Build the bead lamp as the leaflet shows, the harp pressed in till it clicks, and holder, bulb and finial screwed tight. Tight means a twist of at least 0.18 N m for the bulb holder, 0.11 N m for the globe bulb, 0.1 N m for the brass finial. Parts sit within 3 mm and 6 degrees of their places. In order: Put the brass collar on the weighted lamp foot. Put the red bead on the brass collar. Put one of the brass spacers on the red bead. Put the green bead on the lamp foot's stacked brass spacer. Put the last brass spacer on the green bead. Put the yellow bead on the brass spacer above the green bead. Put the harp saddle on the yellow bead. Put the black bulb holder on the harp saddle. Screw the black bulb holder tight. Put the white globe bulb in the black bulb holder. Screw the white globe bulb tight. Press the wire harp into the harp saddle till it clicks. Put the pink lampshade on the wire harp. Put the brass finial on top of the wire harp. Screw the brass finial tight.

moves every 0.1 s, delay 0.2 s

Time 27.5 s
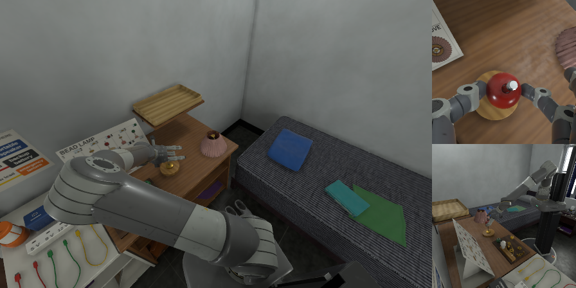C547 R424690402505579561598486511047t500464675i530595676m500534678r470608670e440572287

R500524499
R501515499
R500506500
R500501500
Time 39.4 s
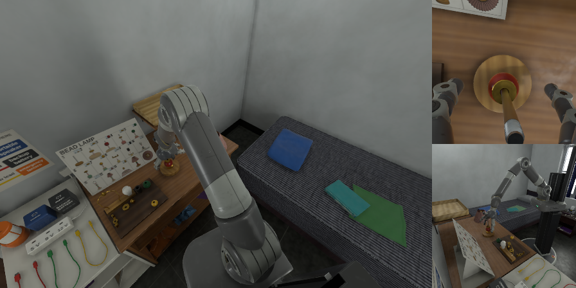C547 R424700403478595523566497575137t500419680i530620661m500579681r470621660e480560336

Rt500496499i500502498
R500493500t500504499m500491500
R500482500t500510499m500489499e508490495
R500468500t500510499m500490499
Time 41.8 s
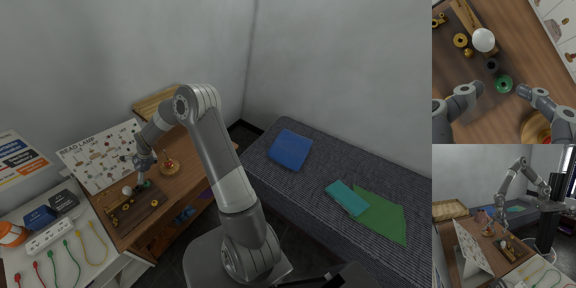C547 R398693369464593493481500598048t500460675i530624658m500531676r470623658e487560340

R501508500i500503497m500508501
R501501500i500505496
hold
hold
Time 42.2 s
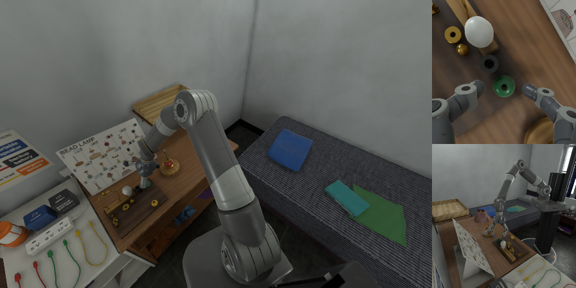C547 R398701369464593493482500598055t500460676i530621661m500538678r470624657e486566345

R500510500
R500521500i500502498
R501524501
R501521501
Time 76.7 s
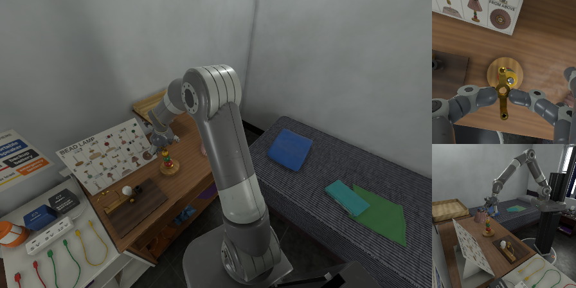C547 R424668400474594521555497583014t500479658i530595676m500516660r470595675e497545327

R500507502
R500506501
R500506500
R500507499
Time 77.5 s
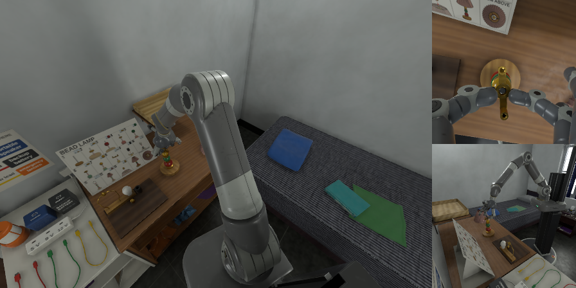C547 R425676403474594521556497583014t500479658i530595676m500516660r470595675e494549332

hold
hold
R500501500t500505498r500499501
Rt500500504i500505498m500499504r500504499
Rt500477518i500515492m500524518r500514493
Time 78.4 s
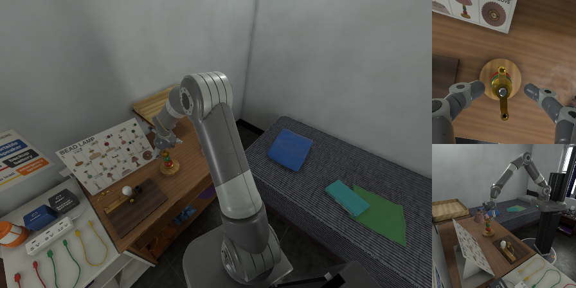C547 R425679403474594521556497583083t500448679i530613666m500554682r470611667e494550332

Rm500508498r500506495
Rt500495499
R500498500t500501499m500496500
R500488500t500509499m500488500
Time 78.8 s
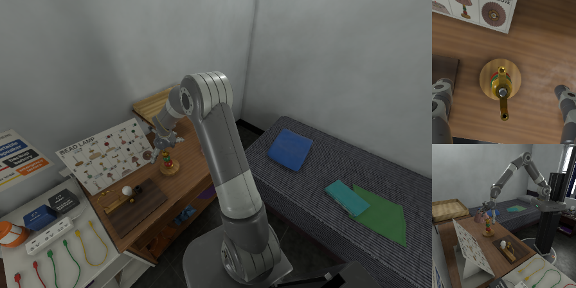C547 R425678403474594522556496583152t500411677i530624657m500590678r470624657e494550332

R500477500m500489500
R500466499t500509499m500490499
R499463498499499499500t500508499m500490499e510488488
R494472494499495498500t500507499m500489499
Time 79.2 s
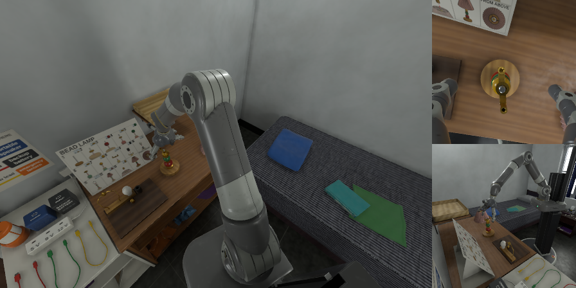C547 R425672403474594522556496583136t500419677i530624657m500578679r470624657e495548330

R490485489498492497500t500507500m500488500
R484497482497488496500t500507500m500487500
R480503478497485496500t500507500m500487500
R479506476497484495500t500508500m500488500
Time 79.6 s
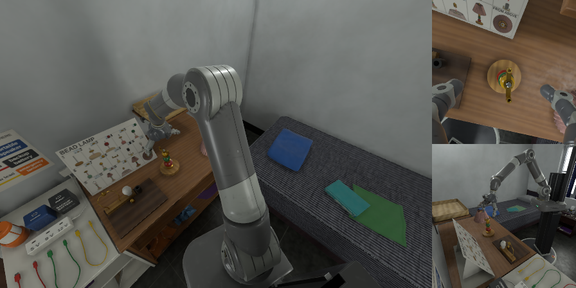C547 R421661400475595518548496587114t500427676i530624657m500564678r470624657e497544326

R479506477497483495500t500509499m500487500
R478507475497483495500t500509500m500488501
R479507476498484494500t500510500m500488500
R478506475499484494500t500510500m500488500
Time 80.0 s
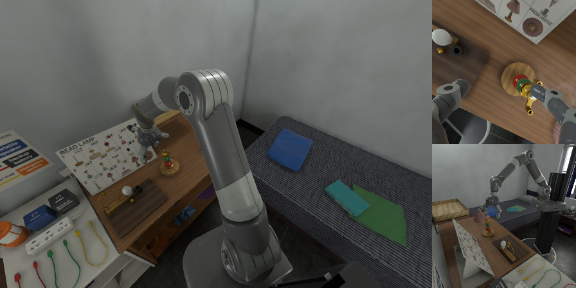C547 R412664389479597508525498597089t500436676i530624657m500548678r470624657e493547328

R478506475499483495500t500510500m500495500
R479507475499483495500t500510500m500495500
R479510475499484494500t500512500m500496500
R478514475500484494500t500512500
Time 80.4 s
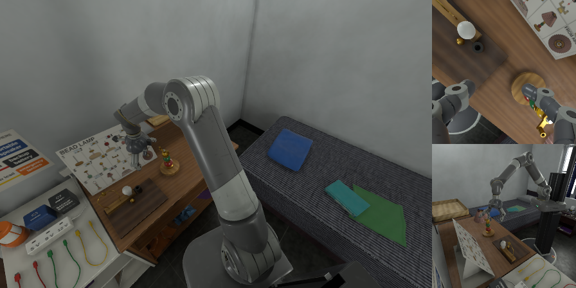C547 R403667378486599502499498600067t500447676i530624657m500537678r470624657e486551329

R479520476500484494500t500512500
R480528477501485495500t500502500i500500501m500495499
R482536479501486496500t500510498i500496504m500481495r500497503e476523505
R486543484501489497500t500502500i500500501m500499500r500501500
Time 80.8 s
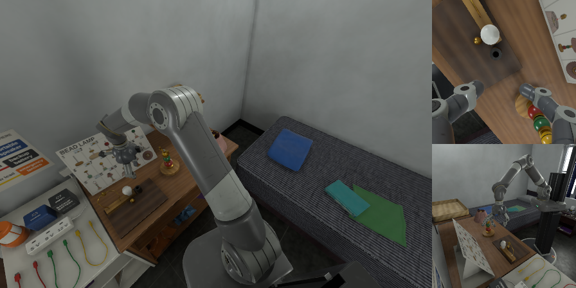C547 R394674367496600499475500597051t500459676i530625657m500533678r470624657e476557329

R491544490501494498500t500511498i500497503m500491498r500497503
R496535494500497499500t500502500i500502498m500510502r500501499
R499524498
R501512501t500498501m500509502
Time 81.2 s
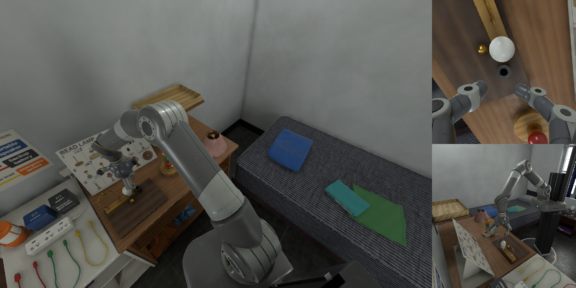C547 R388692360501600500461501592034t500466675i530623659m500524676r470623658e466568331

Ri500503497
hold
R500500500
R500502500
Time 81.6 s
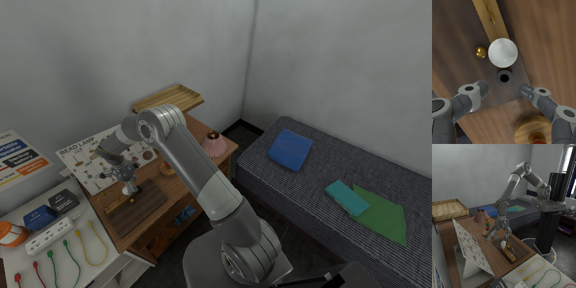C547 R388697360501600499461501592044t500465676i530622659m500533678r470624657e464571332

R500511500
R500519500
R500523500
R500521500501500501500
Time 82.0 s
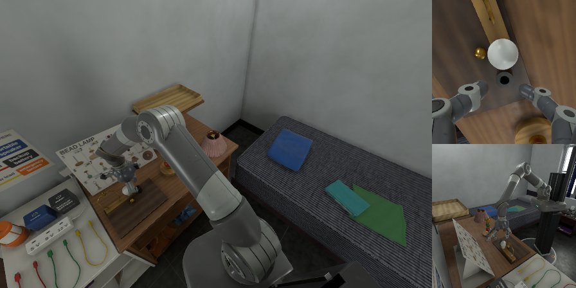C547 R388700360500600499461501592045t500465676i530622659m500533678r470624657e463572333

R500516500
R500511500
hold
hold
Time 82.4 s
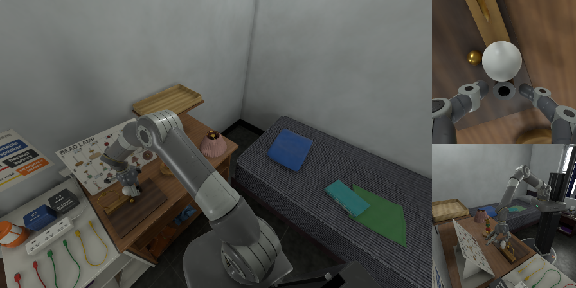C547 R388708361500600500461500592045t500465676i530622659m500533678r470624657e461577334

R500499500
hold
Rt500504500i500503498m500496500
Rt500512500m500488500
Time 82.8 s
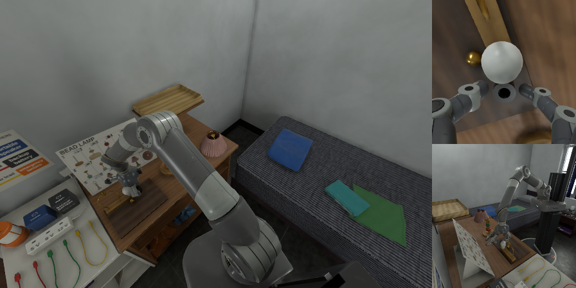C547 R388709360500600500461500592045t500465676i530622659m500533678r470624657e460578334

Rt500512500m500488500
Rt500512500m500488500
Rt500502499m500495498
Rt500508496i500494505m500483493r500494505
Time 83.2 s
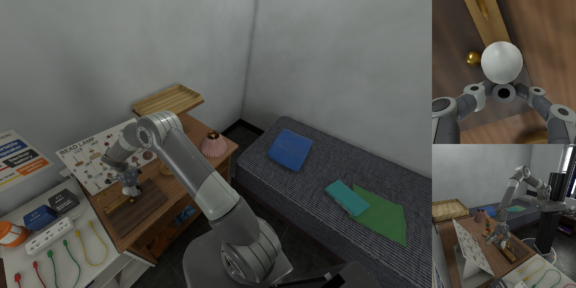C547 R388709360500600500461500592029t500473676i530624657m500525679r470624657e460578334

Rt500515493i500493506m500473487r500493506
Rt500518493i500492506m500472488r500492506
R500498500t500520493i500492506m500472488r500492506
R501489500t500519493i500492506r500492506
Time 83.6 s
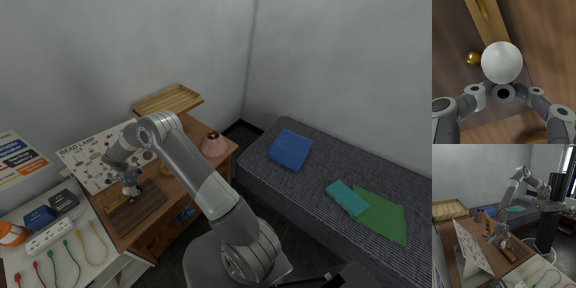C547 R388709360500600500461500592026t500473675i530619661m500523677r470619662e460578334

R501477501500498500500i500492505r500492505
R504469505500494500500i500492505r500492505
R508467510500489500500i500492505r500492505
R511472515500485499500i500492505r500492505
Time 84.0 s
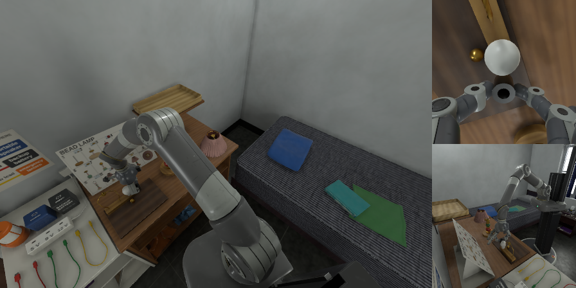C547 R388703361499600500459499591026t500474675i530609668m500523677r470609668e462575333

R512478516499483499500i500492504r500492504e517493509
R512482517499482500500i500493504r500493504e517495511
R512483517500482500500i500494503r500494503e515495508
R512483516500483499500
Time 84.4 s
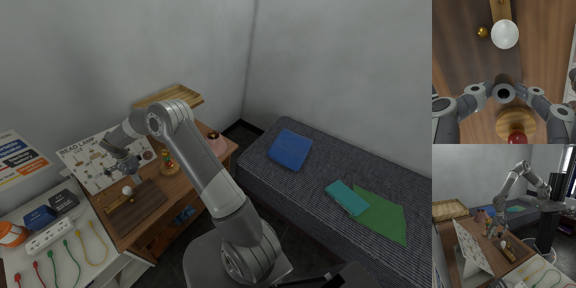C547 R393691367500600500439500579026t500474675i530600674m500523677r470599674e469568335

R511483516500483499500
R511483517500482500500
R513483518500482500500
R512482517500482500500
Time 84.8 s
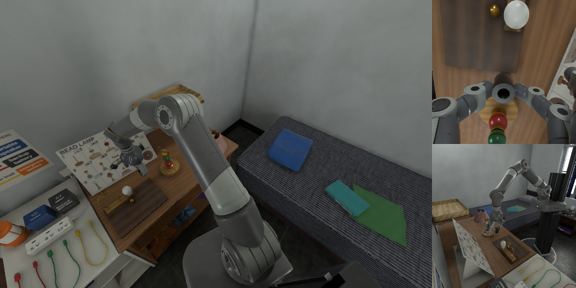C547 R398684374500600500419500559026t500474675i530595676m500523677r470595676e476566338

R511483516500482500500
R512483516500483499500
R513483517500483499500
R512483517500482500500
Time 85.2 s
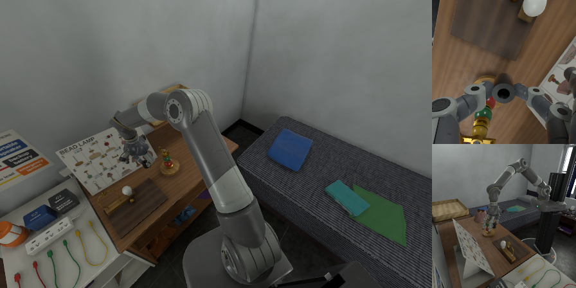C547 R403676382499600500406499534026t500474675i530595676m500523677r470595676e482564340

R512483517500482500500
R512483517500483500500
R511483516500483500500
R511483516500482499500
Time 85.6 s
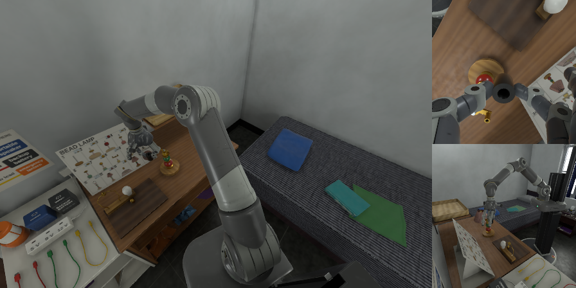C547 R409668389499600500400499507026t500474675i530595676m500523677r470595676e487562342

R512483517500482499500
R512483517500482500500
R512483517500482500500
R512483517500483500500
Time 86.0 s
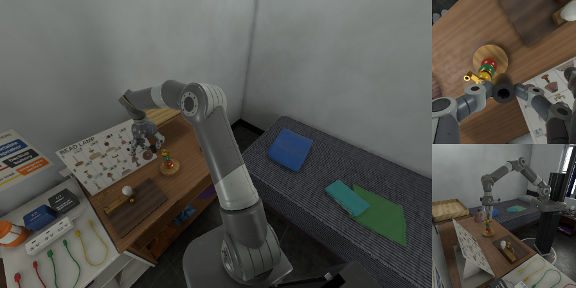C547 R414661397500600500402500480026t500474675i530595676m500523677r470595676e491561343

R511486516500483499500
R510493515500485499500
R509501512500487500500e506506508
R506510508500492500500e506507508
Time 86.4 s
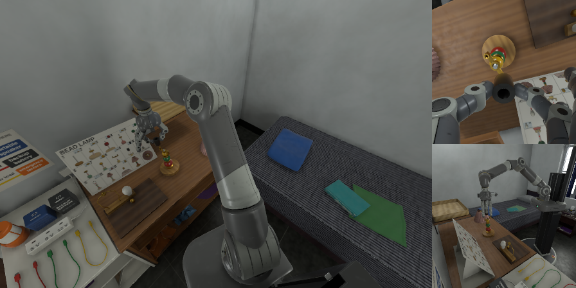C547 R419654404500600500411500455026t500474675i530595676m500523677r470595676e494561344

R503516504500496500500
R500512501
R500504500
hold
